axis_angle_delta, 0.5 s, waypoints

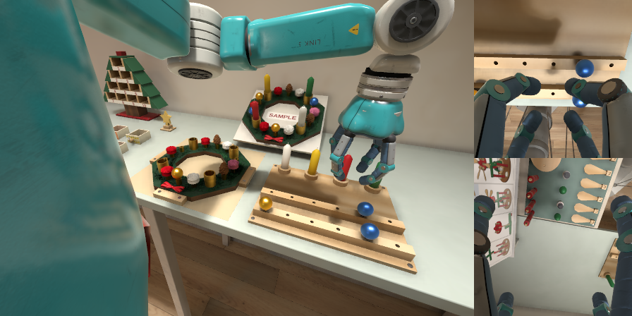R 521 -256 406, 0 0 -100, 0 100 0, 126, tips 0 -73 123, 72 0 123, 0 72 123, -72 0 123. L 453 208 115, -1 0 -100, 99 -16 -1, 35, tips 0 24 123, 25 0 123, 0 -25 123, -25 0 123. Base. Head 57 31. Camera 126 75 314, 47 72 -51, 84 -55 0

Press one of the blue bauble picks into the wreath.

right position: 0.0 0.0 0.0; thumb: 0.0 0.0 0.0; index: 0.0 0.0 0.0; middle: 0.0 0.0 0.0
left position: 3.0 -3.4 -0.2; rotation: 0.21 -0.74 0.63 0.8; gripper: 3.6; thumb: 0.0 0.0 0.0; index: 0.0 0.0 0.0; middle: 0.0 0.0 0.0; ring: 0.0 0.0 0.0
base: 0.0 0.0 0.0
head: -0.1 0.0
